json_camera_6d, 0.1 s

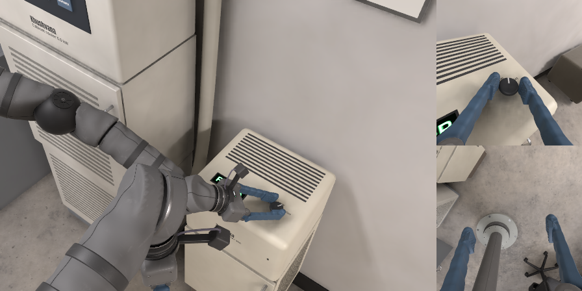R -97 238 715, -6 68 73, 25 72 -65, 124. L 144 154 1106, 84 17 51, 25 72 -65, 34. Camera 1710, 6 -68 -73
{"right": {"position": [-0.097, 0.238, 0.715], "rotation": [0.967, -0.144, 0.209, 0.248, 0.718, -0.650], "gripper": 0.124}, "left": {"position": [0.144, 0.154, 1.106], "rotation": [0.478, -0.675, -0.562, 0.251, 0.718, -0.649], "gripper": 0.034}}

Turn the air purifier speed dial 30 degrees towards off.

{"right": {"position": [-0.097, 0.238, 0.715], "rotation": [0.967, -0.144, 0.209, 0.248, 0.718, -0.650], "gripper": 0.124}, "left": {"position": [0.144, 0.153, 1.106], "rotation": [0.478, -0.677, -0.560, 0.257, 0.717, -0.648], "gripper": 0.074}}
